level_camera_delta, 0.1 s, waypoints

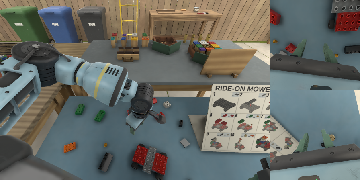R 345 434 46, 1 100 0, -37 0 -93, 41. L 10 486 277, -7 100 6, -62 0 -78, 54. Base. Head 20 43. Camera 1296, 0 68 73, 100 0 0

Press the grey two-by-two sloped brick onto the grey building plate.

R500500500501500500500 L488502599509531508500 B500500500
